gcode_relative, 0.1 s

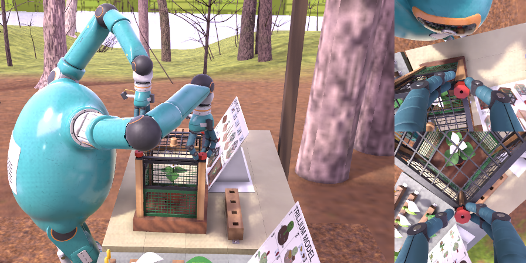R 328 -390 300, 0 0 -100, 97 23 0, 24, tips 0 -20 146, 12 18 147, -12 24 146. L 241 -101 299, -1 1 -100, 68 73 0, 21, tips 0 17 146, 12 -17 147, -12 -25 147. Base. Camera -314 -1575 974, 43 81 -40, 89 -46 2

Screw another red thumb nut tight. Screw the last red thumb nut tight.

T1 G91 G1 X0.1 Y0.5 Z0.0 A0.0 B-0.1 C-12.4 S17.2
T1 M100 (thumb) 0.0 1.1 -0.1
T1 M100 (index) 0.0 1.9 0.1
T2 G91 G1 X0.0 Y-1.0 Z-0.2 A0.0 B0.0 C-12.1 S20.9
T2 M100 (index) 0.0 1.4 0.0
